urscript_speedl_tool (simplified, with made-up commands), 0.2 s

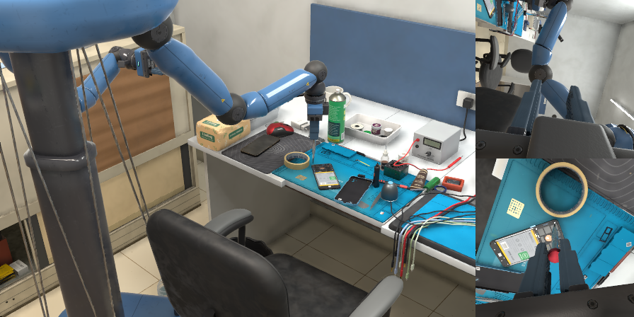R 219 892 1748, 0 100 0, 10 0 100, 16. L -272 677 1884, 86 1 -52, 0 -100 -1, 35. Base. Camera 1774, -2 49 87, 100 4 0

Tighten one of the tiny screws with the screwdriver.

right: speedl(in_tool([0.000, 0.008, 0.000, 0.00, 0.00, -1.98]), a=5)
right: rq_move(254)
left: speedl(in_tool([0.000, 0.000, 0.000, 0.00, 0.00, 0.00]), a=5)
left: rq_move(161)
set_base([0.000, 0.000, 0.00])
